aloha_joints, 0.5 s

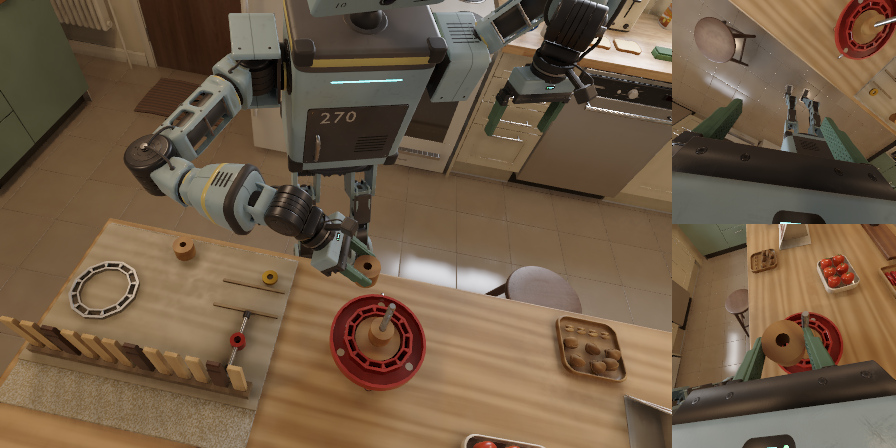R joints 88 45 -73 105 -87 50 -13, 519 -76 296, 29 71 -64, 93 -37 0, 51. L joints -2 142 39 108 142 -87 42, 352 251 495, 0 0 -100, 0 -100 0, 110. Torso joints 499. Base. Camera 909 -281 986, -58 19 -79, 20 98 9
[-0.030, 2.480, 0.685, 1.882, 2.480, -1.518, 0.728, 1.00, 1.544, 0.781, -1.273, 1.827, -1.525, 0.875, -0.235, 0.46, 0.499, 0.000, 0.000, 0.000]

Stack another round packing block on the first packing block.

[-0.032, 2.481, 0.684, 1.883, 2.479, -1.516, 0.728, 1.00, 1.577, 0.593, -1.296, 1.563, -1.487, 0.889, -0.345, 0.38, 0.499, 0.000, 0.000, 0.000]
